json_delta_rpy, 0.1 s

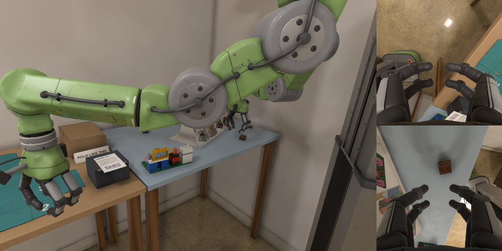R 292 -474 74, 0 1 -100, -95 31 0, 41, tips 19 -28 147, 18 29 146, -18 29 147, -18 -29 146. L 541 365 123, -1 0 -100, 100 -4 -1, 23, tips 19 19 130, 18 -20 130, -18 -19 131, -18 19 131. Base. Camera 126 629 467, 35 -88 -34, -92 -38 3

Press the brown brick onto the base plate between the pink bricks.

{"right": {"position": {"x": -7.0, "y": -6.4, "z": -2.4}, "rotation": {"roll": -0.1, "pitch": 0.0, "yaw": 2.0}, "grip": 0.32}}
